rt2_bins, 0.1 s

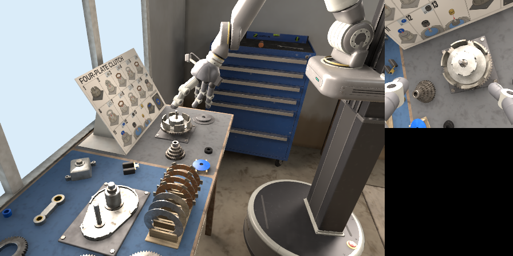R 640 181 145, 48 12 -87, -41 -84 -35, 124, tips 0 -74 176, 30 123 159, 0 73 178, -30 123 159. Camera 548 1079 570, 6 -86 -51, -99 -10 4

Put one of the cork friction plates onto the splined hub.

0 124 134 130 140 129 121 44 128 128 128 128 128 128 128 128 128 128 128 128
